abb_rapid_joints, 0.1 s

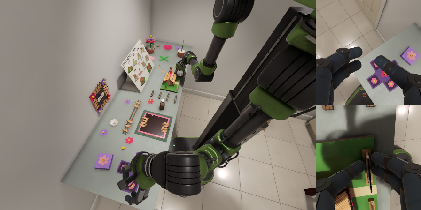R joints 88 -3 84 34 -73 100, 139 -579 40, -10 4 -99, -96 27 11, 9, tips 0 -14 144, 12 13 146, -12 12 146. L joints 33 5 136 40 -104 104, 482 398 421, 43 30 -85, 57 -82 0, 20, tips 0 19 145, 12 -18 147, -12 -18 147. Torso joints 816. Base. Camera 418 459 935, -5 -61 -79, -100 2 5
T_ROB_R: MoveAbsJ [87.9,-3.3,84.2,34.0,-73.0,100.0], vmax, fine, tool0;
T_ROB_R: g_MoveTo 9.0;
T_ROB_R: Set_thumb [0.0,-13.5,144.2];
T_ROB_R: Set_index [11.5,12.6,145.9];
T_ROB_R: Set_middle [-11.5,12.4,146.4];
T_ROB_L: MoveAbsJ [32.6,4.9,136.4,40.1,-104.0,103.9], vmax, fine, tool0;
T_ROB_L: g_MoveTo 19.6;
T_ROB_L: Set_thumb [0.0,19.1,145.5];
T_ROB_L: Set_index [11.5,-17.6,146.8];
T_ROB_L: Set_middle [-11.5,-17.6,146.8];
Set_torso [816.2];
Set_base [0.0,0.0,0.0];

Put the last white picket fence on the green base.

T_ROB_R: MoveAbsJ [87.9,-3.5,85.2,33.8,-73.7,100.5], vmax, fine, tool0;
T_ROB_R: g_MoveTo 12.8;
T_ROB_R: Set_thumb [0.0,-15.5,145.2];
T_ROB_R: Set_index [11.5,14.6,145.9];
T_ROB_R: Set_middle [-11.5,14.9,146.4];
T_ROB_L: g_MoveTo 19.7;
T_ROB_L: Set_thumb [0.0,19.4,145.6];
T_ROB_L: Set_index [11.5,-17.9,147.2];
T_ROB_L: Set_middle [-11.5,-18.0,147.2];
Set_base [0.0,-0.1,0.0];
